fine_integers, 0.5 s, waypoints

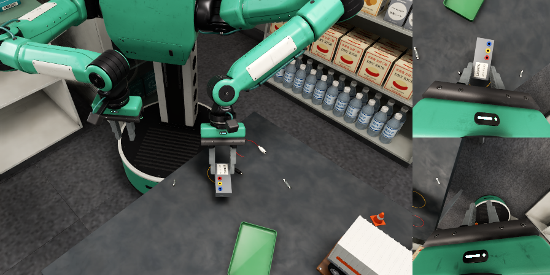R 579 77 111, 1 0 -100, 10 -100 0, 26. L 591 343 52, 49 12 -86, 23 -97 0, 39. Camera 1131 416 779, -65 -14 -74, -21 98 0
57949,7718,11099,-31333,-1524,-94,2578,59143,34305,5158,-29544,-3406,-8005,3945

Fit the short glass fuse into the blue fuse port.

59766,12542,10022,-31325,-1521,-101,2578,57988,35394,13271,-31063,191,-9640,2991
